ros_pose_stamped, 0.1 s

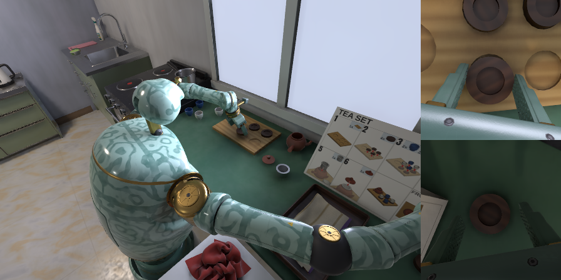R 577 -700 827, 22 -27 -94, -76 -65 1, 72. L 612 91 837, 33 -9 -94, -24 -97 1, 58. Base. Camera 13 -567 1519, 40 66 -64, 80 -59 -12
right_pose: {position: {x: 0.5774, y: -0.7004, z: 0.8266}, orientation: {x: 0.893, y: -0.413, z: 0.159, w: 0.080}}
right_gripper: {position: 0.0715}
left_pose: {position: {x: 0.6118, y: 0.0907, z: 0.8374}, orientation: {x: 0.978, y: -0.117, z: 0.170, w: 0.026}}
left_gripper: {position: 0.0576}
base: {forward: 0.0000, left: 0.0000, turn_left: 0.000}

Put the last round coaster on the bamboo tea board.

right_pose: {position: {x: 0.5796, y: -0.7010, z: 0.8171}, orientation: {x: 0.890, y: -0.420, z: 0.158, w: 0.081}}
left_pose: {position: {x: 0.6124, y: 0.0906, z: 0.8320}, orientation: {x: 0.978, y: -0.117, z: 0.170, w: 0.026}}
left_gripper: {position: 0.0477}
base: {forward: 0.0000, left: 0.0000, turn_left: 0.001}
